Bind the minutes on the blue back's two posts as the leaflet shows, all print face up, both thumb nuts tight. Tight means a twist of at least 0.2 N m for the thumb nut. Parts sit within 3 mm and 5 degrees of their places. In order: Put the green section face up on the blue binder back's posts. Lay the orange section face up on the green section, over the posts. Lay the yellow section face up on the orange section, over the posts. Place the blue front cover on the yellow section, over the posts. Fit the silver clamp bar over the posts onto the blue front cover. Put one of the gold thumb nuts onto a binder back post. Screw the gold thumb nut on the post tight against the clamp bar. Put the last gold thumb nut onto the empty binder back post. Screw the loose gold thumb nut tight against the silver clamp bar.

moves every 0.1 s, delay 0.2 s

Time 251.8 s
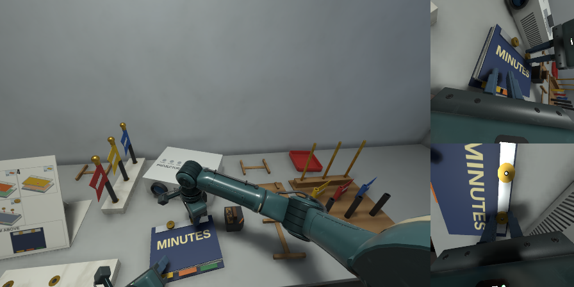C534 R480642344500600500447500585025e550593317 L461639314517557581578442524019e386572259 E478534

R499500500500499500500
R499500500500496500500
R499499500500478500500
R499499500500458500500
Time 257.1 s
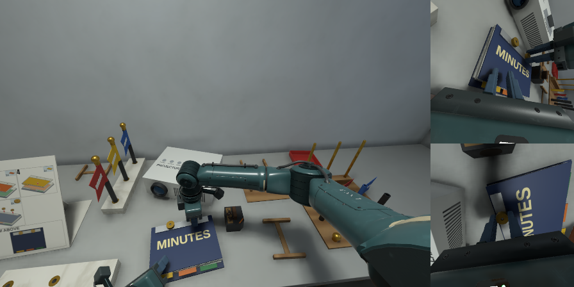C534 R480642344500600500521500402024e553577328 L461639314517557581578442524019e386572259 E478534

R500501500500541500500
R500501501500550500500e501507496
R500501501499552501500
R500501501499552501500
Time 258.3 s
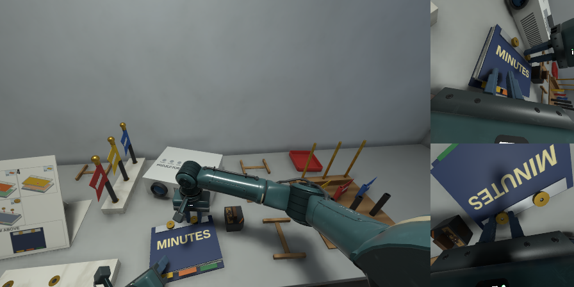C534 R480642344500600500401500512026e552588322 L461639314517557581578442524019e386572259 E478534

hold
R500500500500500500516
hold
hold
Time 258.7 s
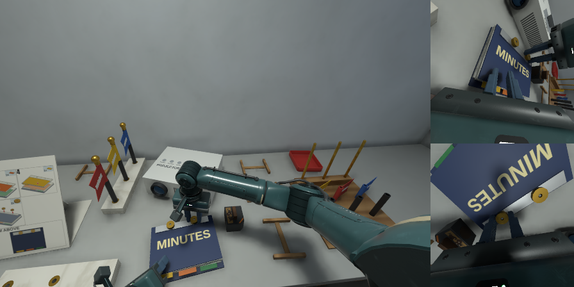C534 R480642344500600500401500514031e552588322 L461639314517557581578442524019e386572259 E478534

R500501500
hold
hold
hold
R500483500500500500513 L498488499499500500536
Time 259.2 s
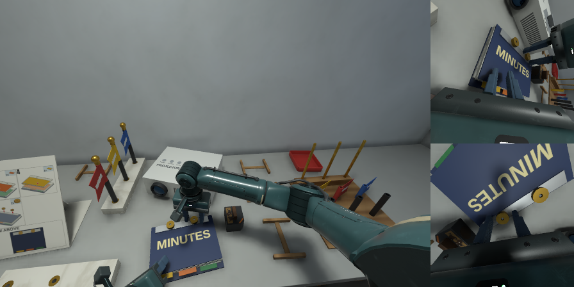C534 R480642344500600500401500514042e552588321 L461639314517557581578442524019e386572259 E478534

R501467501 L499472499
R508466504 L500466501
R515473506 L500472500
R519476507 L500475500
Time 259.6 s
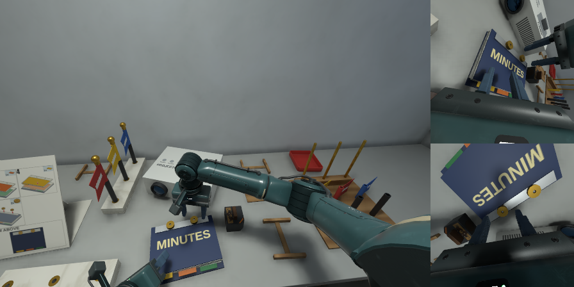C534 R481633345500600501401500514055e553586323 L461631313517557580578442525039e384568259 E478534

R520475507 L500475501
R518477507e516487505 L500478501
R516481506 L500481500
R512485505 L500485500
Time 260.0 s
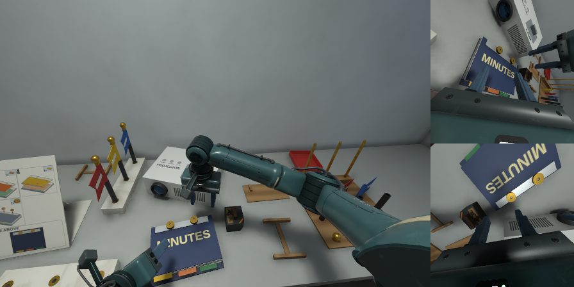C534 R490621348500600500401500514055e561580326 L461619313517557580578442525055e382560259 E478534

R508490503e508491503 L500490500
R505495502e507490504 L500495500
R502498501e504492503
L500499501
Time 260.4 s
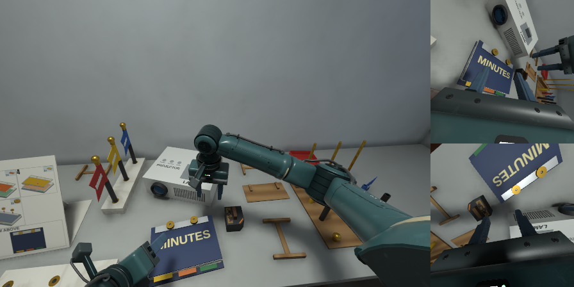C534 R494616350500600500401500514055e564575327 L460614313517557580578442525055e381557259 E478534

hold
hold
hold
hold
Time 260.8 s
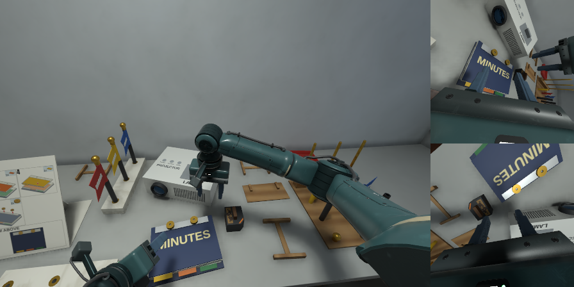C534 R494616350500600500401500514055e565575327 L460614313517557580578442525055e381557259 E478534

hold
hold
hold
hold
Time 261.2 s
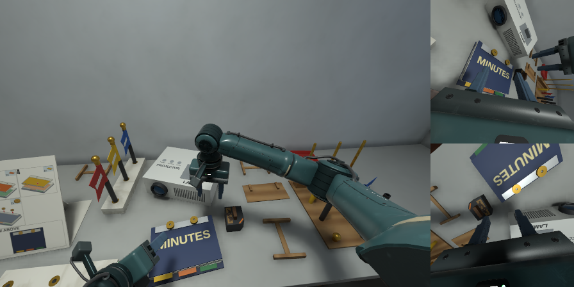C534 R494616350500600500401500514055e565575327 L460614313517557580578442525055e381557259 E478534

hold
hold
hold
hold
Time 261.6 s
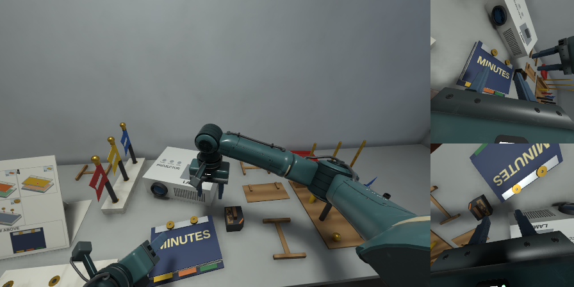C534 R494616350500600500401500514055e565575327 L461614313517557580578442525055e381557259 E478534

hold
hold
hold
hold
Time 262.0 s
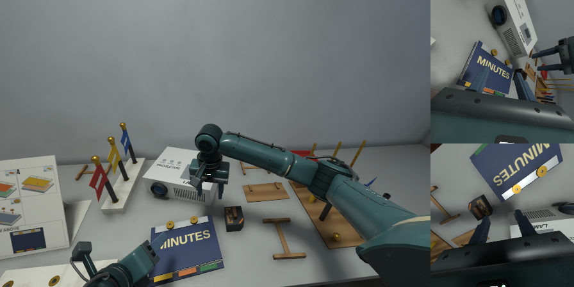C534 R494616350500600500401500514055e565575327 L461614313517557580578442525055e381557259 E478534

hold
hold
hold
hold
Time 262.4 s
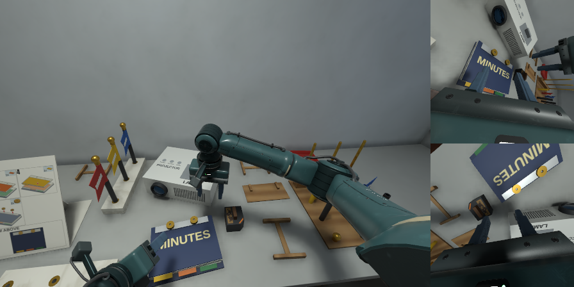C534 R494616350500600500401500514055e565575327 L461614313517557580578442525055e381557259 E478534

done
